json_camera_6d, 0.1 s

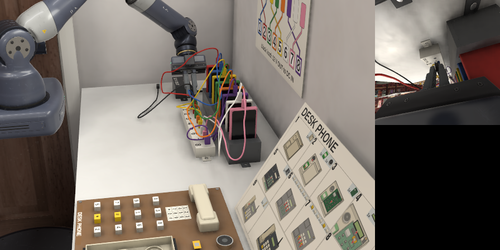R 14 -105 1705, 12 95 -30, 99 -8 13, 10. Base. Camera 1535, -1 -90 -44
{"arm": {"position": [0.014, -0.105, 1.705], "rotation": [-0.099, 0.315, 0.944, 0.988, -0.079, 0.130], "gripper": 0.010}, "base": [0.000, 0.000, 0.000]}

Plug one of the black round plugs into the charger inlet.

{"arm": {"position": [0.014, -0.100, 1.707], "rotation": [-0.099, 0.315, 0.944, 0.988, -0.079, 0.130], "gripper": 0.000}, "base": [0.000, 0.000, 0.000]}
